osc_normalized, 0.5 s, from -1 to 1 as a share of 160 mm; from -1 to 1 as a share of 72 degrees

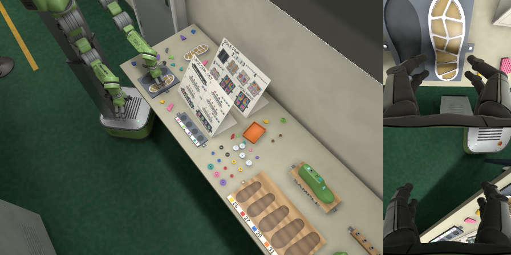R 322 -435 130, 0 0 -100, 0 100 0, 126, tips 18 -74 147, 18 74 147, -18 74 147, -18 -74 147. L 454 -169 68, 0 0 -100, 70 -71 0, 76, tips 18 46 147, 18 -46 146, -18 -46 147, -18 47 147. Base. Camera 996 -1274 1593, -15 46 -88, 98 17 -8

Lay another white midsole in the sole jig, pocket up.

[0.000, 0.000, 0.000, 0.000, 0.000, 0.000, -1.00, 0.000, 0.000, 0.000, 0.000, 0.000, 0.000, 0.000, 0.000, 0.000, 0.000, 0.000, 0.000, 0.003, -0.001, 0.269, 0.000, 0.000, 0.000, -0.21, 0.000, 0.000, 0.000, 0.000, 0.000, 0.000, 0.000, 0.000, 0.000, 0.000, 0.000, 0.000, 0.000, 0.000, 0.000]
